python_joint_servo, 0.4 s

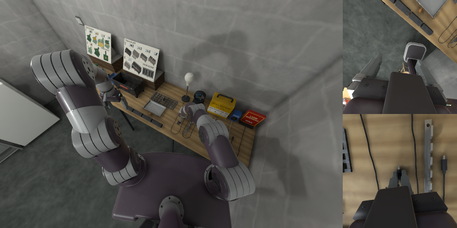R joints -20 84 19 48 -50 17 84, 582 -54 16, 36 -11 -92, -29 -96 0, 12. L joints 30 20 11 104 0 45 -30, 392 379 372, 0 0 -100, 0 -100 0, 94. Torso joints 871. Base. Camera 12 10 934, 54 6 -84, 11 -99 0
right.servo_j([-0.347, 1.463, 0.333, 0.832, -0.880, 0.302, 1.464])
right.gripper.move(0.012)
left.servo_j([0.521, 0.341, 0.196, 1.815, 0.001, 0.791, -0.521])
left.gripper.move(0.094)
torso.move(0.871)
base.move(0.000, 0.000, 0.000)

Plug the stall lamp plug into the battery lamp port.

right.servo_j([-0.338, 1.431, 0.346, 0.854, -0.883, 0.295, 1.461])
right.gripper.move(0.000)
base.move(0.000, 0.000, 0.001)
